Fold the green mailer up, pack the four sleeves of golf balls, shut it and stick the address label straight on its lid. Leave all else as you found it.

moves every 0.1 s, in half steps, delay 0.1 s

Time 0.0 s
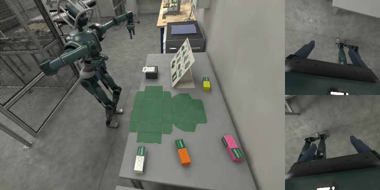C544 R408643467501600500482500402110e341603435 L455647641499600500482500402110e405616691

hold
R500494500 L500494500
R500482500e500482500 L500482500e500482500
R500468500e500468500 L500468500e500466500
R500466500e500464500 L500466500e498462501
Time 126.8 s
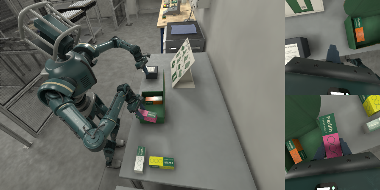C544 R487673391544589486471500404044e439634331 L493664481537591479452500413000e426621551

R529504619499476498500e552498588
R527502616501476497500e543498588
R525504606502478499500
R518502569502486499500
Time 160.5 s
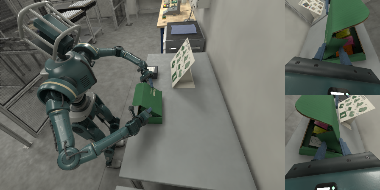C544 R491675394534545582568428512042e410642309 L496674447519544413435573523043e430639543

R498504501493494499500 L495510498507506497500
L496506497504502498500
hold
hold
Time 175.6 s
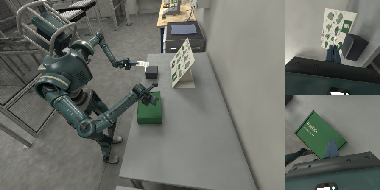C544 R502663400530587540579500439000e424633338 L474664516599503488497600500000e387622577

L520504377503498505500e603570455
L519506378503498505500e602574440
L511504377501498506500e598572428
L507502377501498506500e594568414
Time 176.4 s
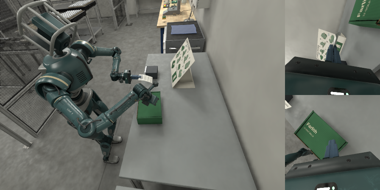C544 R502662400530587540579500439000e424633338 L481666464599510492490599500000e426650543

L513502376503498505500e551534375
L514502378500498504500e537526375
L514500378500498504500e528518373
L514500378500498504500e517512374
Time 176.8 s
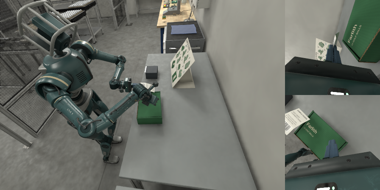C544 R502662400530587540579500439000e424633338 L484666438599514494486599501000e435656515

L514502382500498504500e509506380
L513502394e501500393
L508500429499500503500
L502500468
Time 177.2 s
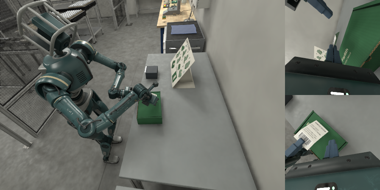C544 R502663400530587540579500439000e424633338 L486667417598517496483599501000e435656493

L501500493
hold
hold
hold
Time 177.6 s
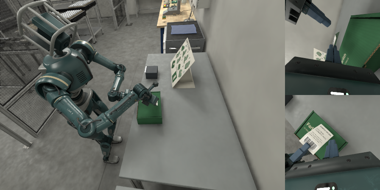C544 R502662400530587540579500439000e424633338 L486667415598518496482598500000e435656492

R505526533 L498524501
R511552568 L494548501
R512564585e525524548 L492556502
R511558577 L491546500
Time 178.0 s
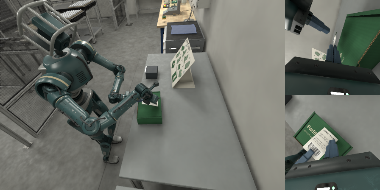C544 R504673414530587540579500439000e428636345 L485676415598517496483598500000e433659492

R505536547 L491538500
R502516517 L491532500
R500522500 L496518500
R496540500 L497506499
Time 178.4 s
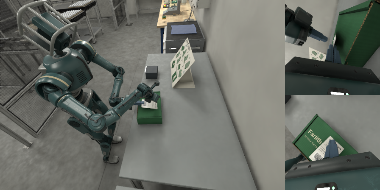C544 R505678417530587540579500439000e429639349 L484681415598517496483598501000e431662492

R496542500
R498530501
R500524500 L500500500
R497520499
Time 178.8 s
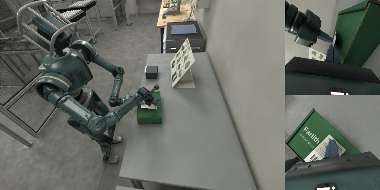C544 R504685418531586540579500439000e428642350 L484681415598518496482598501000e431662492

R484514499
R466516499
R453516500
R452516501
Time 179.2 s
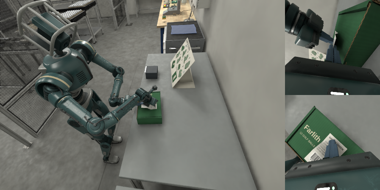C544 R499685418533586540579498439000e425644346 L483681415598517496483598500000e431662492

R468514502
hold
L507506501503502501500
hold
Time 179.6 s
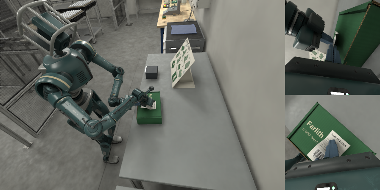C544 R497685417533586540579498438000e424644345 L483681415598517496483599500000e430662492

L509504500503502501514
L509502500
R488516503 L507498501
R490516503
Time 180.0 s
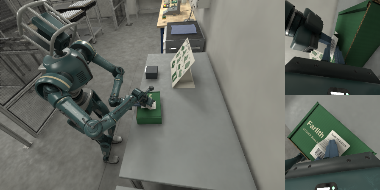C544 R497685418532586540579499439000e424644345 L483681415598517495483599501014e431662492

L498498501
L480498501
L461498501e496506500
L442500504e491510500
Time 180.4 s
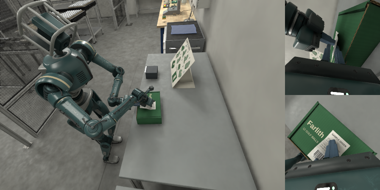C544 R496685418532586540579499439000e424644345 L478680415598517495483599501014e430662492

L436504505499498503486e486514498
L448532503501498515500
R490516503 L471556501501500526500
R479516502 L497554499502500521500
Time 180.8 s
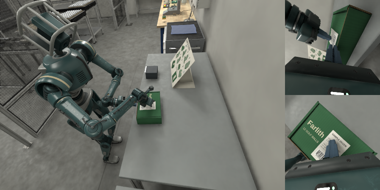C544 R496685418532586540579499439000e424644345 L469688416596529496471596502000e427666492

R463516502 L515536499
R456516501 L514518498499500503500
R456516501
R459514502
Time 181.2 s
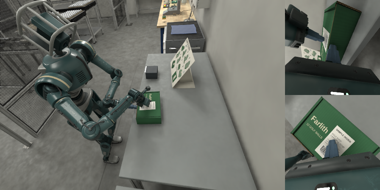C544 R488685418532586540579499439000e421645341 L470691415595531496469595501000e426667492

R456514501
R457514503
R461514501e488498484
R471514501 L508502503
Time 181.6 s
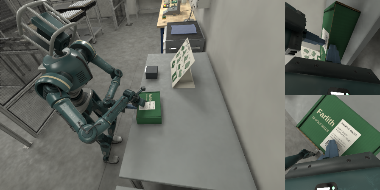C544 R482685419532586540579499439000e418645338 L470691415595531496469595501000e426667492

hold
hold
hold
R497480493500500504540 L499470521502498504540
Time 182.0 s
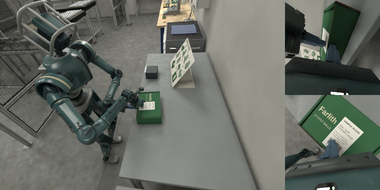C544 R480685418531586540579499439000e417644337 L470691416595532495468595502000e426667492

R499448480498500505540 L491438542502498508500e523480538
R511430448497504504540 L497410563501500515500
R515440415495510504540 L512402579502500521540
R520450395495512504540 L536412589502498521540
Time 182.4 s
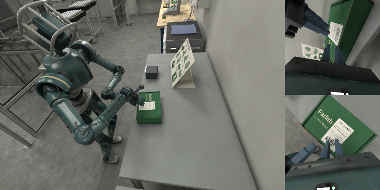C544 R482673405531588537576500435030e416638332 L471672430590543495457590502030e431662504

R522454389495512504540 L555426596502498517540
R522454389495512504540 L564432600501498515540e519450591
R522452389495512504540 L564432600501500515540
R521452388495510504540 L563432598501500515540
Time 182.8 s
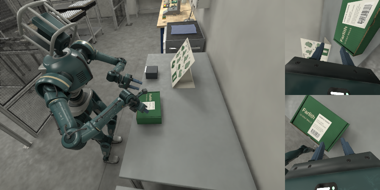C544 R487662381531590531570501429066e409631324 L484657451585553496447585503066e435652522

R518456396495510504540 L558438592501500515540
R512472434496508502540 L537462558501498511540
L512486521
hold
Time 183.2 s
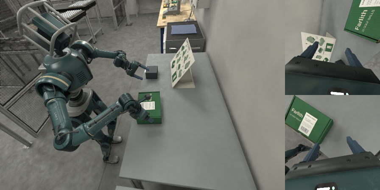C544 R489657370531591529567500426097e407627322 L490650461581558496442581502098e435646532

hold
hold
hold
L501502497
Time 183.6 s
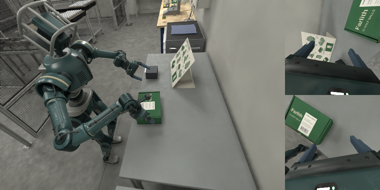C544 R489657370531591528567500426110e407627322 L490650461582558497442582502110e435646532

hold
L500502500
hold
hold
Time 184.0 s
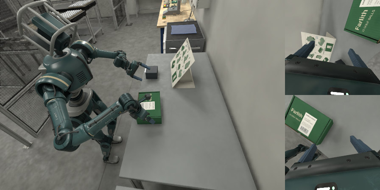C544 R489657370531591528567500426110e407627322 L490651461582558497442582502110e435646532

hold
hold
hold
hold
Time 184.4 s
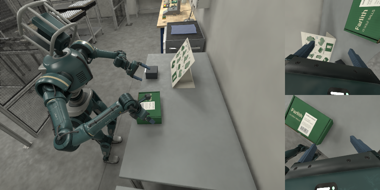C544 R489657370531591528567500426110e407627322 L490651461582558497442582502110e435646532

hold
hold
hold
hold
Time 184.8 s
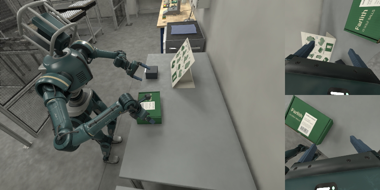C544 R489657370531591528567500426110e407627322 L490651461582558497442582502110e435646532

done
